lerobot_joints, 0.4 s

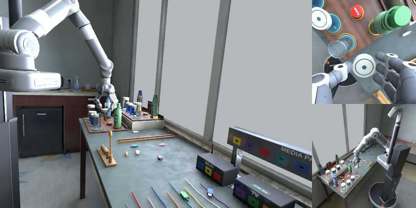R joints -79 41 -24 112 19 35 37, 323 429 178, 4 0 -100, 99 -15 4, 54, tips 0 -39 176, 30 35 177, 0 38 178, -30 35 177. Torso joints 878. Base. Camera 628 -779 421, 3 99 -15, 100 -2 8
{"j1.pos": -79.3, "j2.pos": 41.5, "j3.pos": -23.7, "j4.pos": 112.4, "j5.pos": 18.5, "j6.pos": 35.3, "j7.pos": 36.9, "grip.pos": 35, "thumb_x.pos": 0.0, "thumb_y.pos": -39.0, "thumb_z.pos": 175.6, "index_x.pos": 30.3, "index_y.pos": 34.8, "index_z.pos": 177.4, "middle_x.pos": 0.0, "middle_y.pos": 38.0, "middle_z.pos": 178.1, "ring_x.pos": -30.3, "ring_y.pos": 35.2, "ring_z.pos": 177.4, "t1.pos": 877.5, "forward.pos": 0.0, "left.pos": 0.0, "turn_left.pos": 0.0}

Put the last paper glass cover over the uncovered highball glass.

{"j1.pos": -87.4, "j2.pos": 42.2, "j3.pos": -23.8, "j4.pos": 111.1, "j5.pos": 18.2, "j6.pos": 36.8, "j7.pos": 44.2, "grip.pos": 26, "thumb_x.pos": 0.0, "thumb_y.pos": -36.8, "thumb_z.pos": 174.9, "index_x.pos": 30.3, "index_y.pos": 34.4, "index_z.pos": 177.4, "middle_x.pos": 0.0, "middle_y.pos": 35.4, "middle_z.pos": 177.6, "ring_x.pos": -30.3, "ring_y.pos": 34.8, "ring_z.pos": 177.3, "t1.pos": 877.5, "forward.pos": -0.1, "left.pos": 0.0, "turn_left.pos": 0.0}
